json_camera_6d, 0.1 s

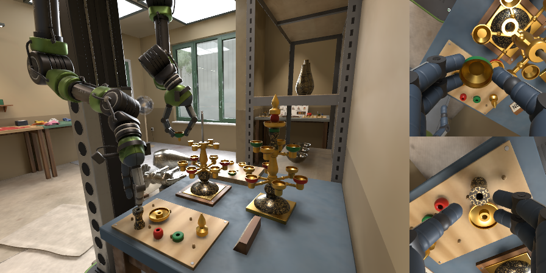R -175 151 498, 3 98 19, -55 -15 82, 33, tips 0 -25 145, 12 24 146, -12 24 147. L -84 -15 652, 0 98 20, 100 0 1, 27, tips 0 22 144, 12 -21 146, -12 -21 146. Base. Camera 333, -3 -98 -19
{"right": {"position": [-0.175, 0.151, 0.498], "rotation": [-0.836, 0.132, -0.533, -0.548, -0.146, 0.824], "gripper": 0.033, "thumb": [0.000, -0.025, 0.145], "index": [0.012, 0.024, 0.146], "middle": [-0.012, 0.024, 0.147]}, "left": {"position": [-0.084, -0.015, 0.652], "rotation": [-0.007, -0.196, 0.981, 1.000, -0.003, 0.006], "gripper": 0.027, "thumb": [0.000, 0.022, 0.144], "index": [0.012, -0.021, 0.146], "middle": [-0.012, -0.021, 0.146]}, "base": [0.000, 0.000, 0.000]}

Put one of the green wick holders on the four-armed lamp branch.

{"right": {"position": [-0.175, 0.151, 0.498], "rotation": [-0.836, 0.132, -0.533, -0.548, -0.146, 0.824], "gripper": 0.032, "thumb": [0.000, -0.026, 0.146], "index": [0.012, 0.024, 0.146], "middle": [-0.012, 0.024, 0.147]}, "left": {"position": [-0.036, -0.014, 0.626], "rotation": [0.020, -0.190, 0.982, 1.000, 0.004, -0.019], "gripper": 0.012, "thumb": [0.000, 0.011, 0.141], "index": [0.012, -0.013, 0.143], "middle": [-0.012, -0.013, 0.144]}, "base": [0.000, 0.000, 0.000]}
